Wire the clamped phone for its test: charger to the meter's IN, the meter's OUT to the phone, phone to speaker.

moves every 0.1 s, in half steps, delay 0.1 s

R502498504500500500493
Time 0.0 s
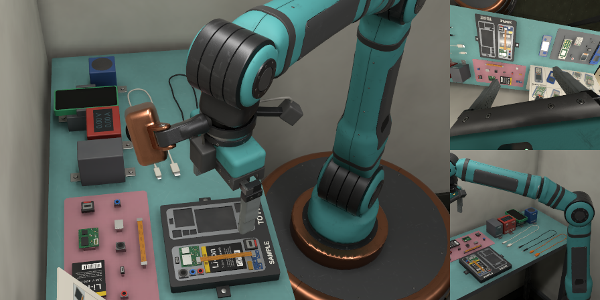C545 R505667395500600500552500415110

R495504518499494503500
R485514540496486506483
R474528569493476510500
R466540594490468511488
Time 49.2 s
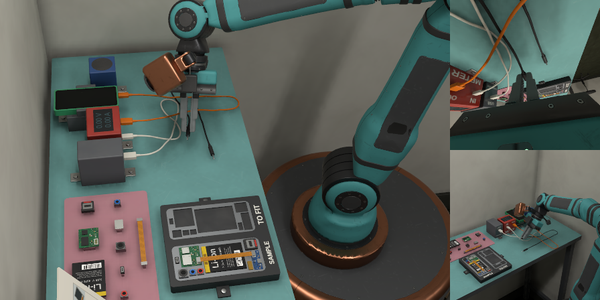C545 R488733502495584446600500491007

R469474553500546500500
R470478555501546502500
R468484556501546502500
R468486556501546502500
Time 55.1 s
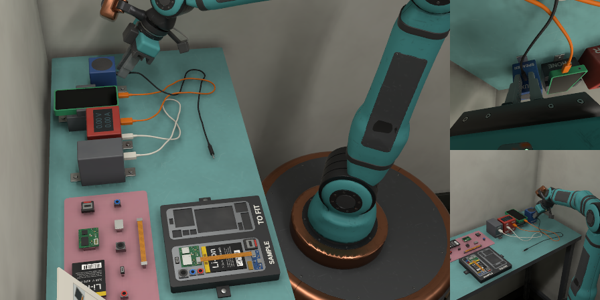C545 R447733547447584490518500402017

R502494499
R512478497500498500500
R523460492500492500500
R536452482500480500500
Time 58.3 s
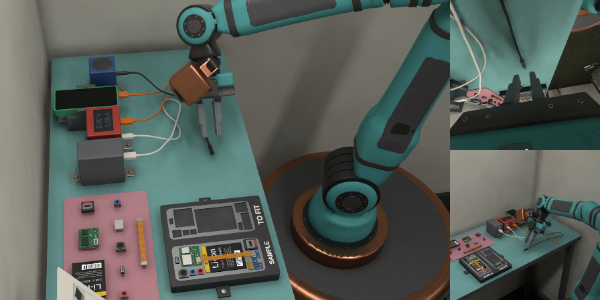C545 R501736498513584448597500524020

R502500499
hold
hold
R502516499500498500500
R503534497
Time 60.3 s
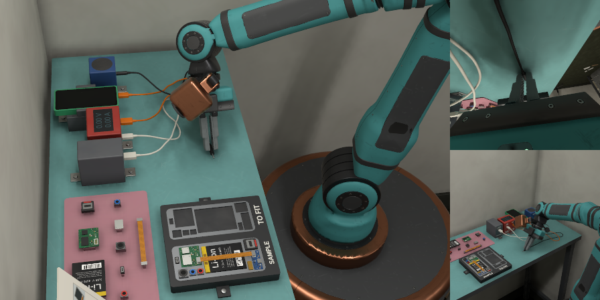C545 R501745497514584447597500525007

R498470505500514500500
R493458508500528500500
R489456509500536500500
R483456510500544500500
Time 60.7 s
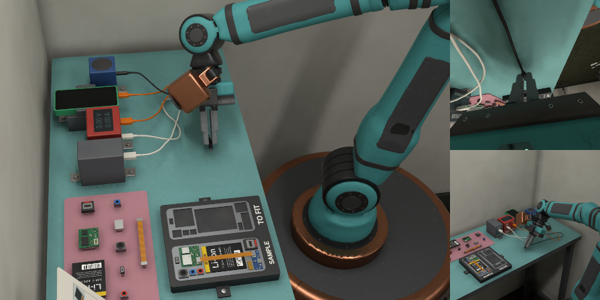C545 R500739498507584446599500512007

R478458514501546502500
R474462516501546502500
R469466518501546502500
R465470520500546500500
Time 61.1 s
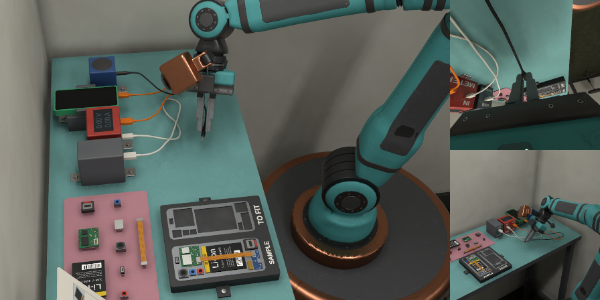C545 R496732501491584446599500484007

R462474522500546500500
R462478524498546501500
R461482524501546502500
R459486525501546502500
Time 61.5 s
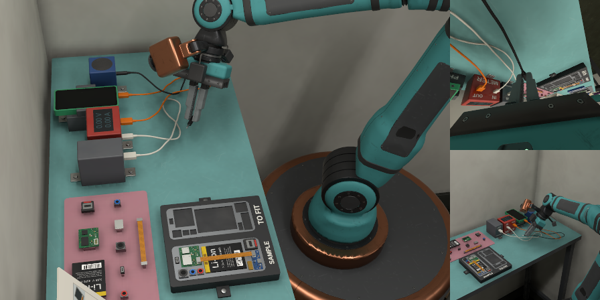C545 R489729504477584450590499457007

R457490526501544502500
R455494527501544502500
R455498527501546502500
R457502526501546502500
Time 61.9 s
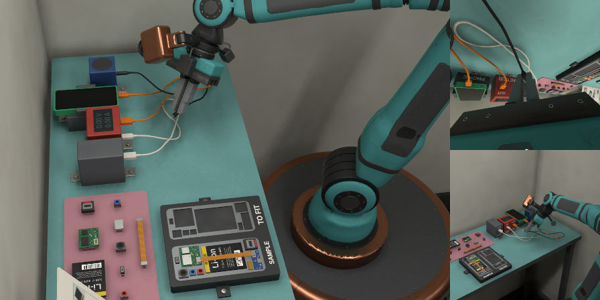C545 R481728509465584459575500434007

R459504525501546502500
R459506525501546502500
R459508525500546500500
R461510524500544500500
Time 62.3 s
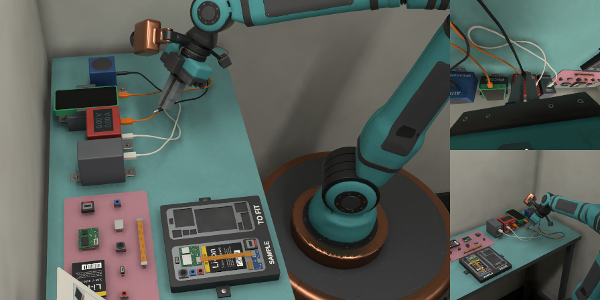C545 R473729513454584470554500416007

R460512523501544502500
R463512521501542502500
R464512518501540502500
R466512517500534500500
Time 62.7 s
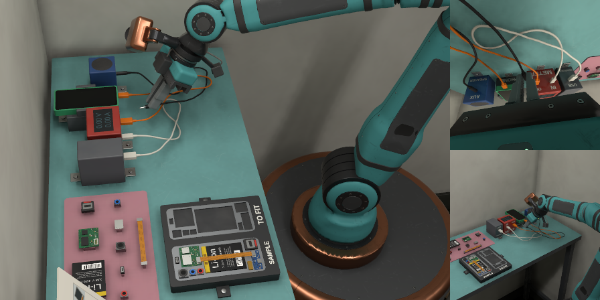C545 R466732517448584483531500405007

R465510516501528502500
R472508511500518500500
R481504506
R490500502500502500500
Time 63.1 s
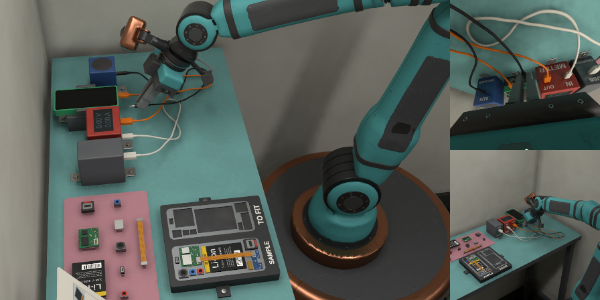C545 R460733519446584490518500402007

hold
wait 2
R501498502
hold
hold
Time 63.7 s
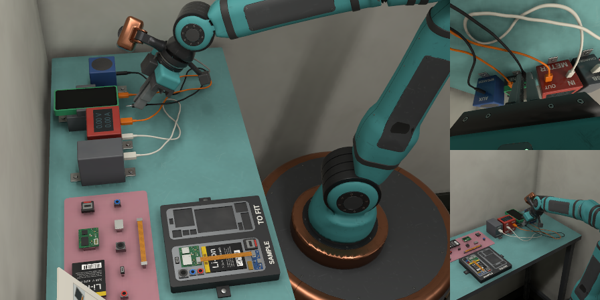C545 R460733519446584490518500402007

R502498499
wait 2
R495498504
R488498508
R484498509
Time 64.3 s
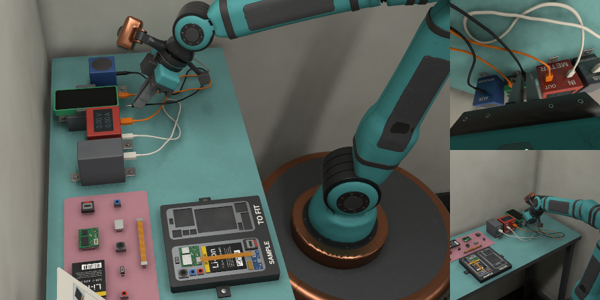C545 R459733520446584490518500402007

R485498507
R488496503500500500500
R488496499
R486496498
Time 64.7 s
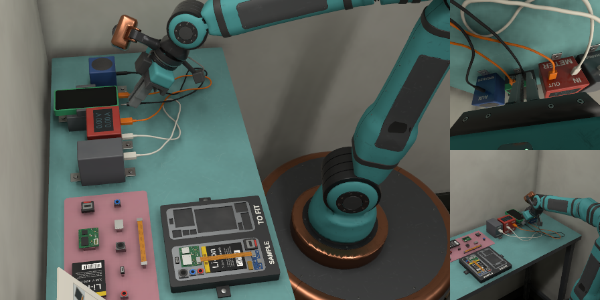C545 R456733520446584490518500402007

R483498497
R480498496
R480498496500500500500
R480498496
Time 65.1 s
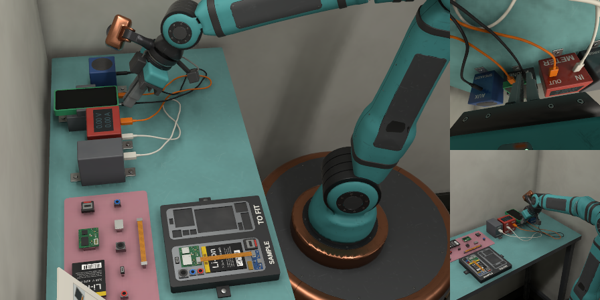C545 R453733520447584490518500402007

R478498495
hold
hold
R493498499
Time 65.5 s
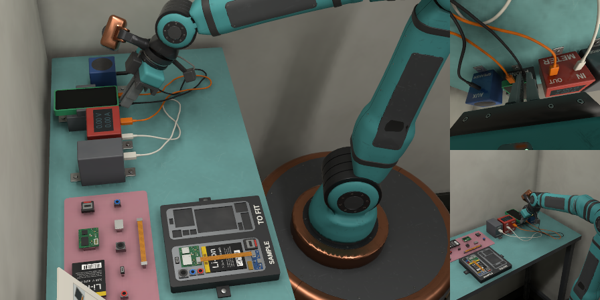C545 R452733520449585491518500402007

R500498500
R504498500
hold
R504498500
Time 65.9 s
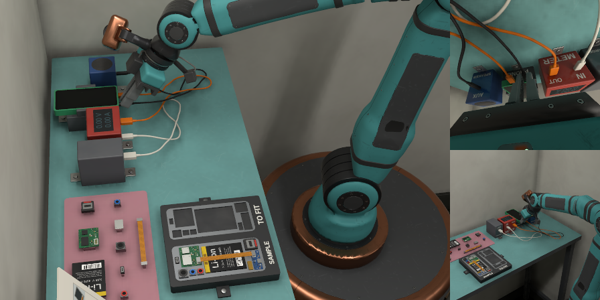C545 R452733520447584490518500402007

hold
hold
R502498499500498500510
hold
hold
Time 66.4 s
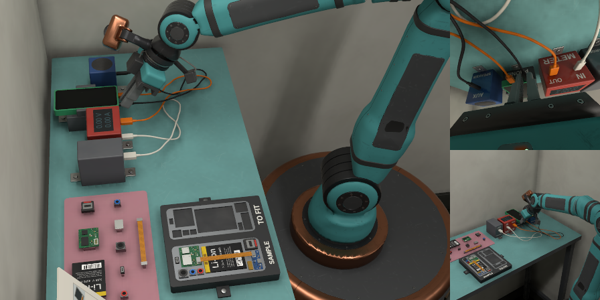C545 R452733520447584490518500402017

R503494501499500498500
R509474500
R517450503500500500514
R536422506
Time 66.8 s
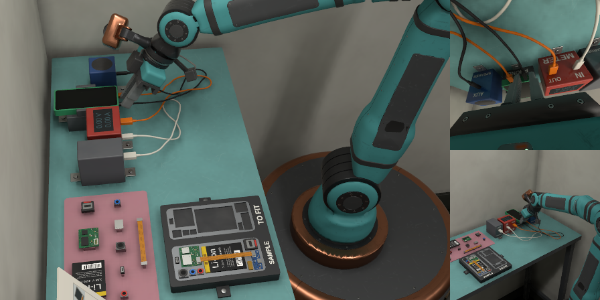C545 R453730520447584490519499402031

R553406511500500500519
R568400513
R572406514500500500507
R561426510
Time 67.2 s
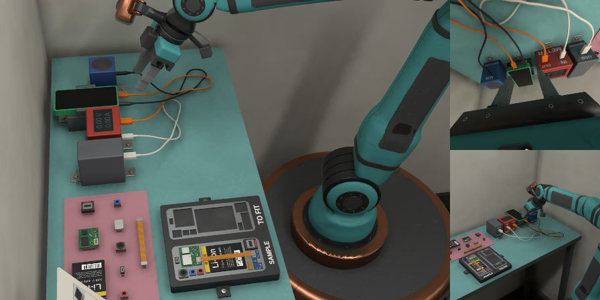C545 R463714522447584490519499402057

R545448506
R524470505
R515482504500500500503
R508490503
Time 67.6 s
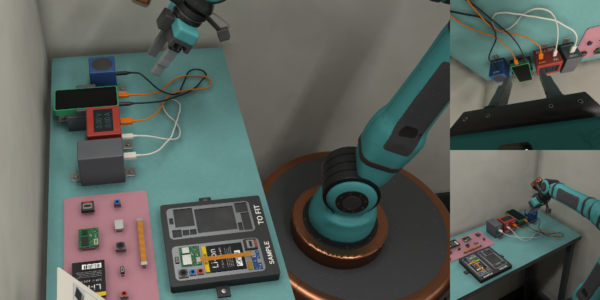C545 R469707523447584490519500402060

hold
R503496501
hold
hold
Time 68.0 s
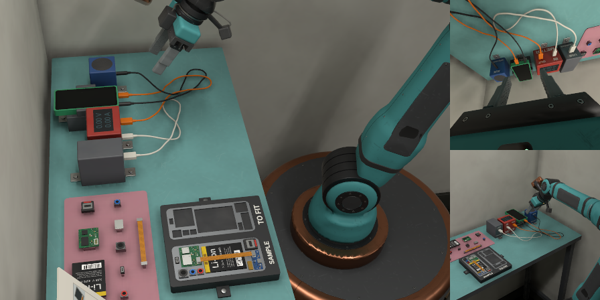C545 R470706523447584490519500402060

R503498501
hold
hold
hold
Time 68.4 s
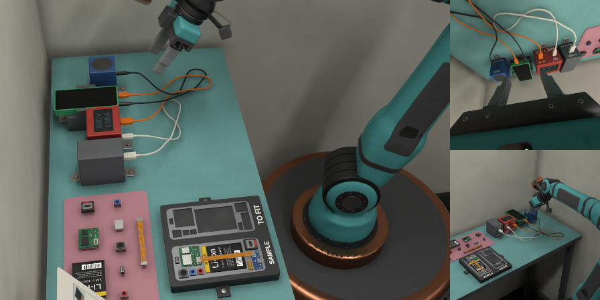C545 R470706523447584490519500402060

hold
hold
hold
hold
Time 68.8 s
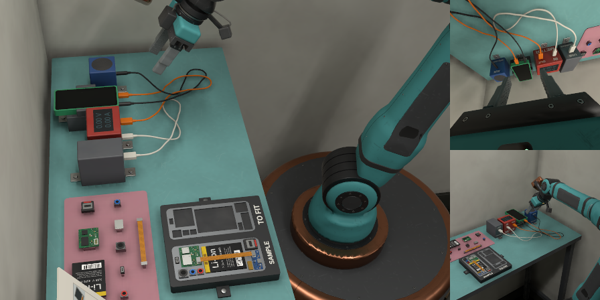C545 R470706523447584490519500402060

done
